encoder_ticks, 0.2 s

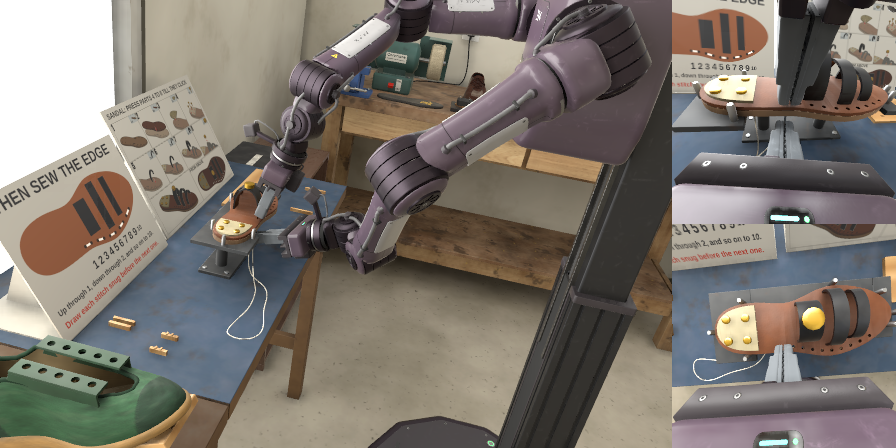R joints 86 -5 -118 62 -58 -8 -19, 569 53 135, 30 0 -95, 0 -100 0, 1. L joints 51 21 -123 74 51 -48 -104, 568 54 74, 93 -13 -34, -13 -99 0, 1. Torso joints 861. Base. Camera 269 1064 646, 13 -89 -44, -97 -21 14
3029,1986,704,2757,1393,1958,1829,1,2626,2286,652,2891,2629,1503,866,1,861,0,0,2048

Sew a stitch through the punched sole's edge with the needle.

3029,1986,704,2758,1395,1958,1829,0,2626,2285,652,2891,2629,1503,866,12,861,0,0,2048
